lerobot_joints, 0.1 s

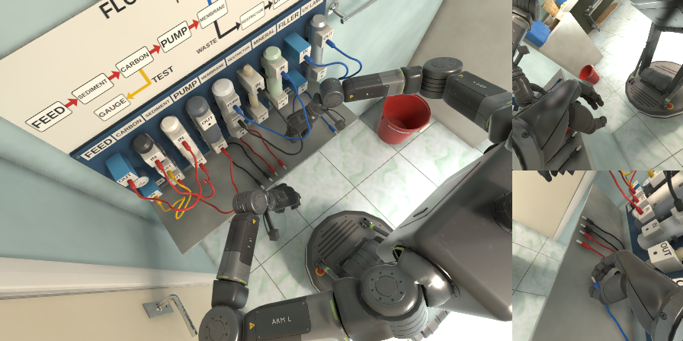R joints 60 28 -77 83 -104 48 153, 496 -26 43, 8 0 -100, 28 96 2, 20, tips 15 29 124, 24 65 125, 7 64 125, -10 40 67, -21 39 60. L joints 56 62 -78 112 -78 59 115, 320 192 63, 0 1 -100, 23 97 0, 21, tips 15 -29 125, 24 -65 126, 6 -65 125, -10 -40 67, -22 -39 60. Torso joints 378. Base. Camera 151 337 972, 35 -16 -92, -64 -76 -11
{"right_j1.pos": 59.6, "right_j2.pos": 28.2, "right_j3.pos": -76.6, "right_j4.pos": 83.3, "right_j5.pos": -103.8, "right_j6.pos": 48.2, "right_j7.pos": 152.5, "right_grip.pos": 21, "right_thumb_x.pos": 15.2, "right_thumb_y.pos": 29.4, "right_thumb_z.pos": 124.2, "right_index_x.pos": 23.7, "right_index_y.pos": 64.7, "right_index_z.pos": 125.4, "right_middle_x.pos": 6.6, "right_middle_y.pos": 64.4, "right_middle_z.pos": 125.0, "right_ring_x.pos": -9.7, "right_ring_y.pos": 40.1, "right_ring_z.pos": 66.5, "right_little_x.pos": -21.4, "right_little_y.pos": 39.1, "right_little_z.pos": 59.9, "left_j1.pos": 55.7, "left_j2.pos": 62.0, "left_j3.pos": -77.9, "left_j4.pos": 111.7, "left_j5.pos": -78.1, "left_j6.pos": 59.5, "left_j7.pos": 114.6, "left_grip.pos": 21, "left_thumb_x.pos": 15.1, "left_thumb_y.pos": -29.3, "left_thumb_z.pos": 124.7, "left_index_x.pos": 23.5, "left_index_y.pos": -64.6, "left_index_z.pos": 125.7, "left_middle_x.pos": 6.0, "left_middle_y.pos": -65.2, "left_middle_z.pos": 125.1, "left_ring_x.pos": -9.6, "left_ring_y.pos": -39.8, "left_ring_z.pos": 66.5, "left_little_x.pos": -21.6, "left_little_y.pos": -38.7, "left_little_z.pos": 60.0, "t1.pos": 377.8, "forward.pos": 0.0, "left.pos": 0.0, "turn_left.pos": 0.0}

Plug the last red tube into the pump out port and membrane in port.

{"right_j1.pos": 60.0, "right_j2.pos": 26.0, "right_j3.pos": -75.6, "right_j4.pos": 77.8, "right_j5.pos": -106.0, "right_j6.pos": 45.7, "right_j7.pos": 152.5, "right_grip.pos": 21, "right_thumb_x.pos": 15.2, "right_thumb_y.pos": 30.1, "right_thumb_z.pos": 124.4, "right_index_x.pos": 23.6, "right_index_y.pos": 64.5, "right_index_z.pos": 125.5, "right_middle_x.pos": 6.6, "right_middle_y.pos": 64.1, "right_middle_z.pos": 124.7, "right_ring_x.pos": -9.8, "right_ring_y.pos": 40.8, "right_ring_z.pos": 66.0, "right_little_x.pos": -20.4, "right_little_y.pos": 39.1, "right_little_z.pos": 59.7, "left_j1.pos": 55.7, "left_j2.pos": 62.1, "left_j3.pos": -77.9, "left_j4.pos": 111.8, "left_j5.pos": -78.1, "left_j6.pos": 59.4, "left_j7.pos": 114.6, "left_grip.pos": 22, "left_thumb_x.pos": 15.0, "left_thumb_y.pos": -29.3, "left_thumb_z.pos": 124.7, "left_index_x.pos": 23.6, "left_index_y.pos": -64.6, "left_index_z.pos": 125.7, "left_middle_x.pos": 6.0, "left_middle_y.pos": -65.1, "left_middle_z.pos": 125.1, "left_ring_x.pos": -10.2, "left_ring_y.pos": -39.9, "left_ring_z.pos": 67.2, "left_little_x.pos": -21.4, "left_little_y.pos": -38.7, "left_little_z.pos": 60.0, "t1.pos": 377.8, "forward.pos": 0.0, "left.pos": 0.2, "turn_left.pos": 0.0}
